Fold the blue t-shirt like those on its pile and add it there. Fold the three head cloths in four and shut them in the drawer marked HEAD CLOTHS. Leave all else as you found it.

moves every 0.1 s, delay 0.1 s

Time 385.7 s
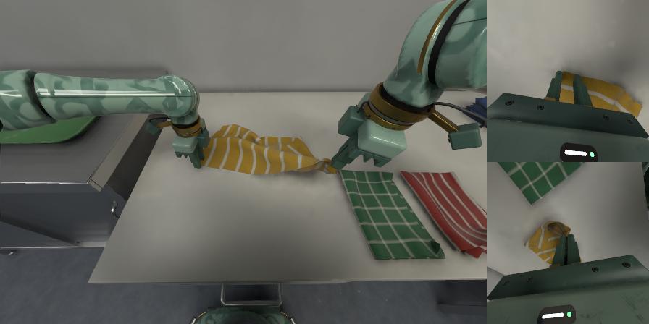C550 R546567305494599513463510408002e617527275 L463599332500600501515499599022e402529295 E500550

hold
L499503499499500500494
hold
L499502498499500500497
hold
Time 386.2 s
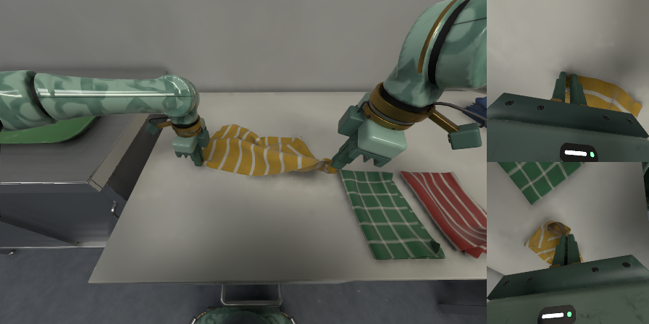C550 R546567305494599513463510408002e617527275 L463599332501600501515499599004e402529295 E500550

L500503499500500501497
hold
L499502499
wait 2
L499502499499500500504
hold
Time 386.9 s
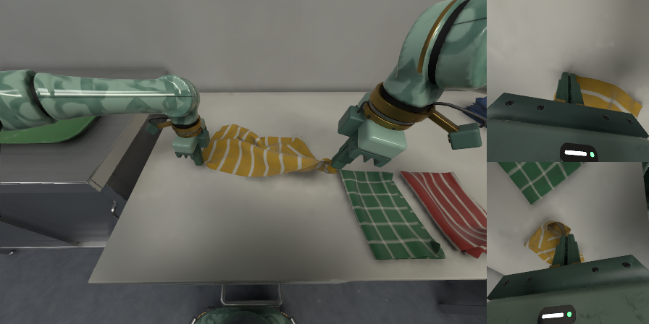C550 R546567305494599513463510408002e617527275 L463599332500600501515499599003e402529295 E500550

hold
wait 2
R500497500500499500500 L499494498500500500500
R500495501501498500500 L499484497501499500500
R500491501501497499500 L498470496502498500500
R501487501501496499500 L498462494501497500500
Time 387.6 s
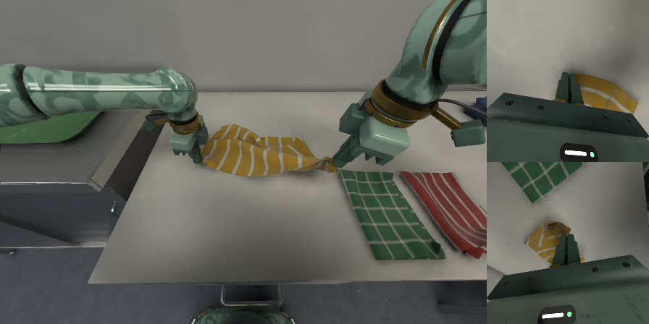C550 R546565305494599513465510407002e617525275 L462592331500600503513497599003e400525294 E500550

R501484502501495499500 L498458494501497500500
R500484502501495499500 L498458493501497500500
R500483501501495498500 L497458492502496500500
R501481500502495498500 L496459491502497500500
R501479500503495498500 L496459490503498500500
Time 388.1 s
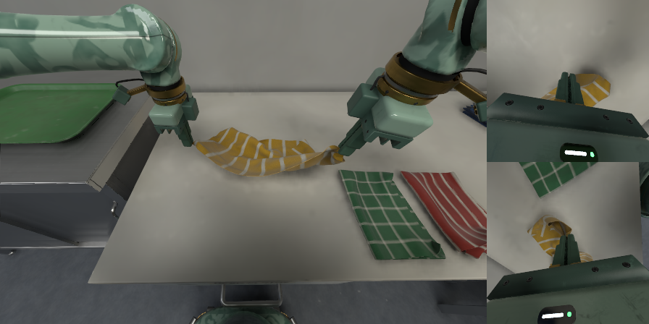C550 R547556306495599515474513404002e616521275 L461570327500600506507494600003e398512288 E500550

R501478501504495498500 L497459490505498500500
R501477501505495498500 L497459489507498500500
R501475501505495498500 L496460489507499500500
R501473501505495497500 L496460488506499500500
R501472501505495497500 L496460487506498500500
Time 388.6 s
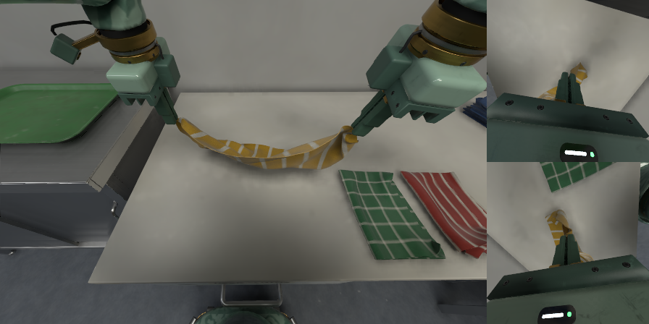C550 R548543307497597523484522404002e614513274 L459548321501598518504482598003e394500279 E500550

R501471500506495498500 L496461486507498500500
R501469500506495498500 L495461485507499500500
R501467500505495497500 L495461483506499500500
R500466501505495497500 L495462483506499500500e497486483
R501465500505496498500 L495462482506499500500e496492488
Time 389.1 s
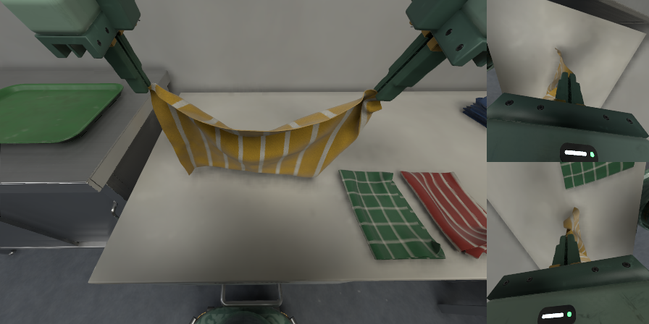C550 R548527307499595532494532405002e612504271 L456528313500595530502470595003e392491269 E500550

R501465500505496498500e494478489 L495464483506498500500e497493489
R501471500504496498500e495479487 L496470485505498500500e499494490
R500479499503497498500e497483487 L497479489504499500500e500496495
R500489500e498490492 L499489495e500499498
R500495500501500500500
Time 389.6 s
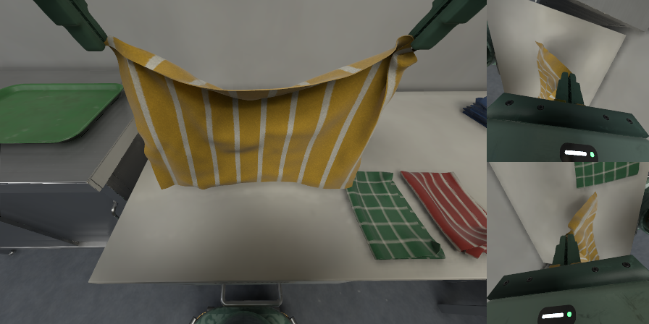C550 R548513307500593537501537407002e609495266 L454514307500593538499462593003e391489265 E500550

L500500500
hold
hold
R500500499
hold
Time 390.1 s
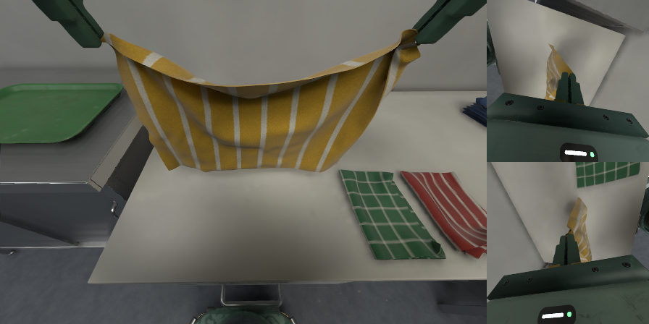C550 R548513307500593538501538407002e609494265 L454514307500593537500463593003e391488265 E500550

R500500499
hold
R500500499
hold
hold
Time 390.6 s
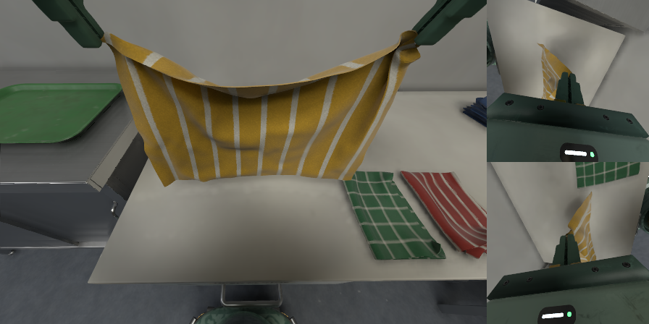C550 R548513307500593538500538407002e609495265 L454514307500593537500463593003e391488265 E500550

hold
hold
hold
hold
hold
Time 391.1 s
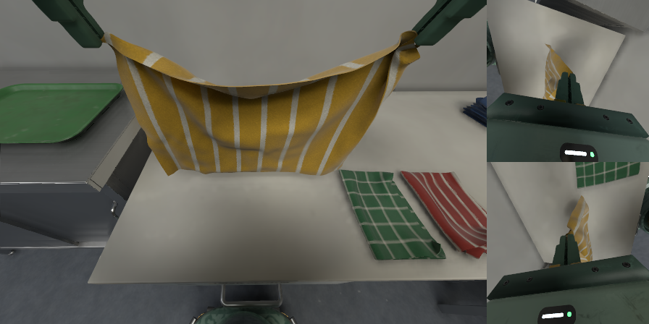C550 R548513307500593538500538407002e609495265 L454514307500593537500463593003e391488265 E500550

hold
hold
hold
hold
hold
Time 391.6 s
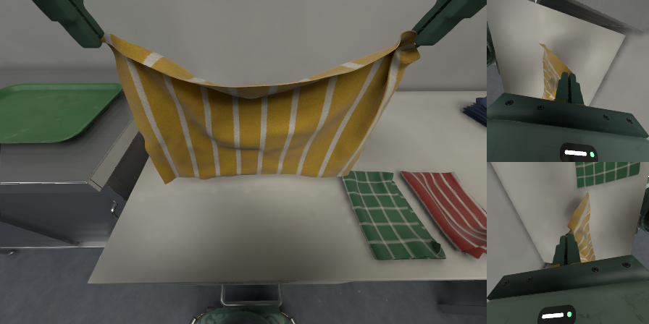C550 R548513307500593538500538407002e609495265 L454514307500593537500463593003e391488265 E500550

hold
hold
hold
hold
hold
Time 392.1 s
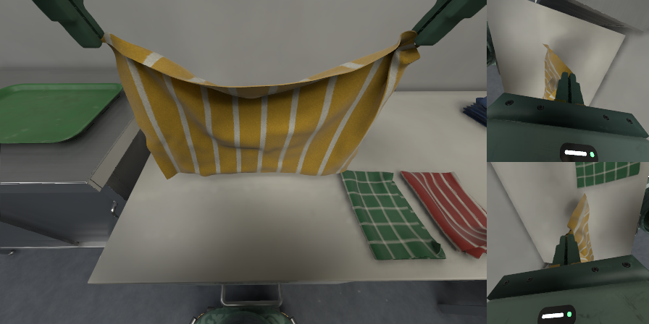C550 R548513307500593538500538407002e609495265 L454514307500593537500463593003e391488265 E500550

hold
hold
hold
hold
hold
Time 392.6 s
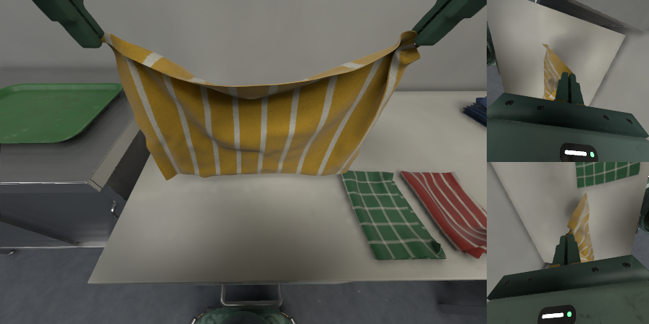C550 R548513307500593538500538407002e609495265 L454514307500593537500463593003e391488265 E500550

hold
hold
hold
hold
hold
hold
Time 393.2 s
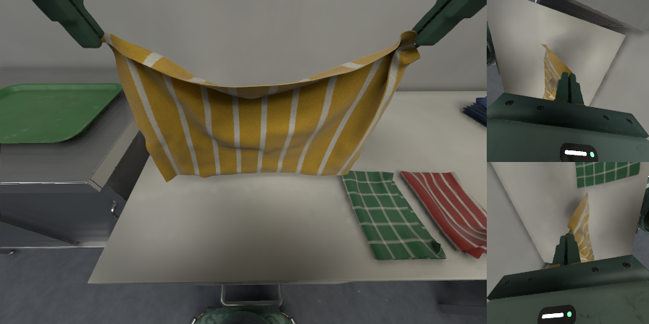C550 R548513307500593538500538407002e609495265 L454514307500593537500463593003e391488265 E500550

hold
hold
hold
R503499499 L497498499
R507499499 L494497499
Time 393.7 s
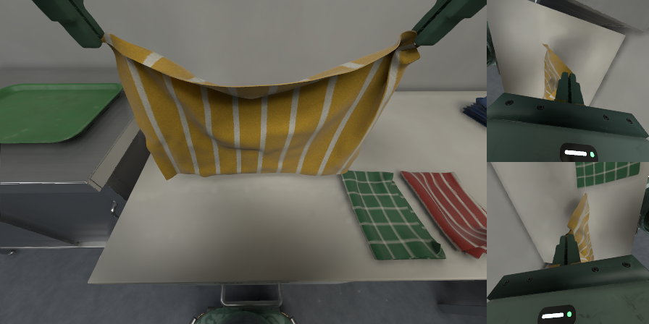C550 R549513307500593538500538407002e610495265 L454514307500593537500463593003e390488264 E500550

R508499499 L492497499
R507500499e505500494 L493498499
R505500500e503499495 L496499499
L498499499
hold
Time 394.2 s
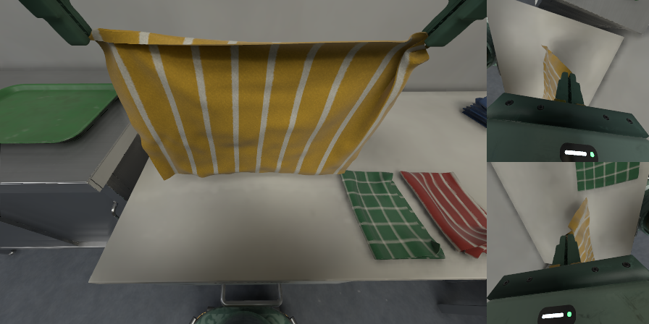C550 R552514307500593538500538407002e612495263 L451513307500593537500463593003e388489264 E500550

hold
R500499499
hold
hold
hold
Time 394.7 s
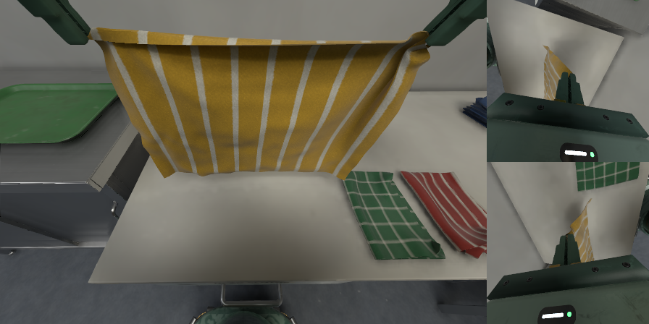C550 R552513307500593538500538407002e612495263 L451513307500593537500463593003e388489263 E500550

hold
R500499499
hold
hold
hold
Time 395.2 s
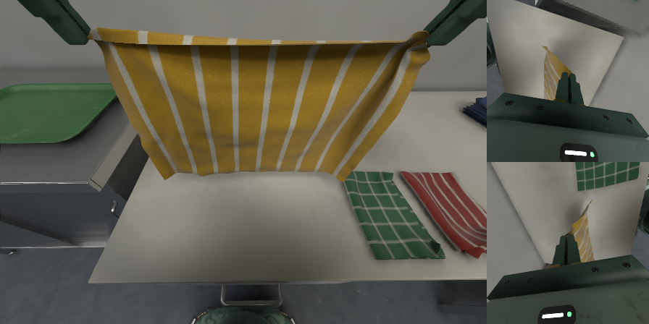C550 R552513307500593538500538407002e612495263 L451513307500593537500463593003e388489263 E500550

hold
hold
B496500500
B486499500
R500498498 B474497501
R501497496 B461496501
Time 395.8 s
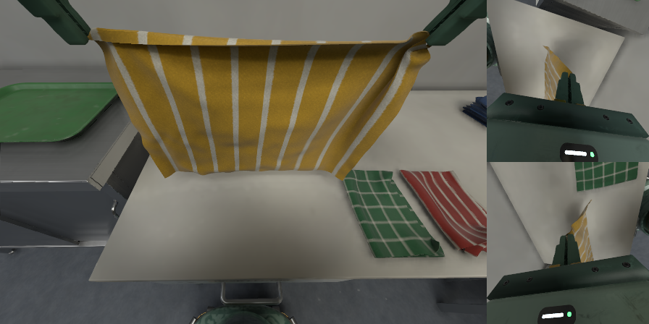C550 R552514307500593537500537407002e612495260 L451514307500593537499463593003e389489261 E500550

B451495501
B443494502
B439494502
B437494501
L500499499 B439494501
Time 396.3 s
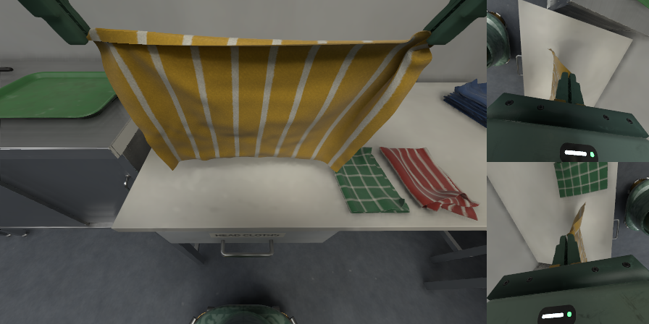C550 R552513307500593538500538407002e612495260 L451513307500593537500463593003e389489260 E500550

B444494502
B452495502
B462496501
B475498500
B488499500
